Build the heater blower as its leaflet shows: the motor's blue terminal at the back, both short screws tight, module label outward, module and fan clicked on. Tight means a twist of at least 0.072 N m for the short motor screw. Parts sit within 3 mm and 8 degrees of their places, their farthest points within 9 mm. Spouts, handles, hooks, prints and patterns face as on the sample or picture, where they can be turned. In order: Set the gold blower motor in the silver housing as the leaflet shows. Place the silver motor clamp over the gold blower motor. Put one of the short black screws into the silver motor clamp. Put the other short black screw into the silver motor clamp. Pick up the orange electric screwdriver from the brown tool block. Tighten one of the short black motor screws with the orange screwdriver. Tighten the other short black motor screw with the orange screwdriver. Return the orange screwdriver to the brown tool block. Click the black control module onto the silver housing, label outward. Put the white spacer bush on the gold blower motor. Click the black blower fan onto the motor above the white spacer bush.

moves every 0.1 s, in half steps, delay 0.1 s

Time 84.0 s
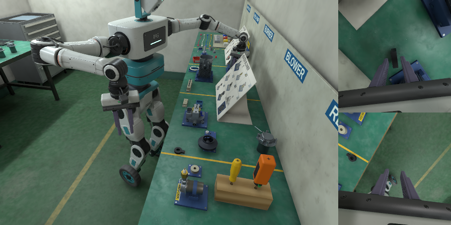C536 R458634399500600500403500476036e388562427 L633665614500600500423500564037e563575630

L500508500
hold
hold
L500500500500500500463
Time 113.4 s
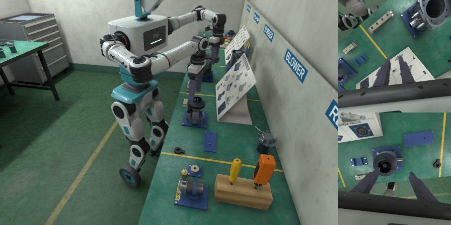C536 R533632469501600500456500410090e473578426 L576627567500600500562500578026e555563639

R470474452e457476477
R475482463e464472483
R484488474e473480488
R491492484
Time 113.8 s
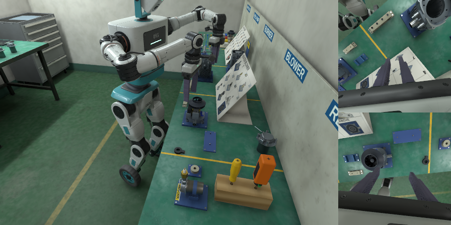C536 R526627458501600500456500410090e463573421 L576627567500600500562500578026e555564639

R497496493
hold
hold
L500500500500500500540
L500500500500500500540
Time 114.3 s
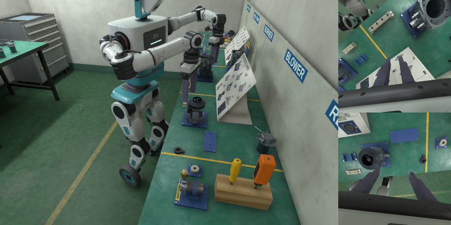C536 R525626456500600500456500410090e461572420 L576627567500600500562500578026e555564639

L500500500500500500540
L500500500500500500540
L500500500500500500540
L500500500500500500522
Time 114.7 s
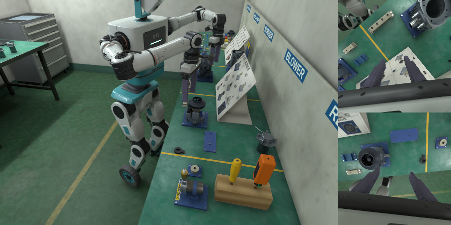C536 R525626456500600500456500410090e461572420 L576627567500600500562500578065e555564639

hold
hold
hold
hold
